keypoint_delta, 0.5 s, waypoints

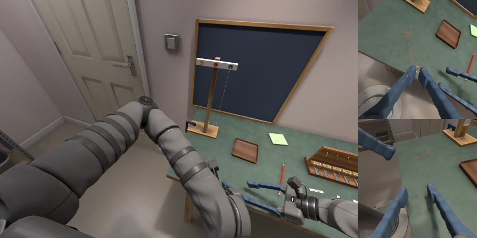R 273 587 224, -65 59 48, 54 -7 84, 46. L 153 539 226, 25 78 58, 97 -23 -10, 7. Camera 633, 0 68 74, 100 0 0

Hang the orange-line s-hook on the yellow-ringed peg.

R509498496500500502501500501 L479402549504450547517481519
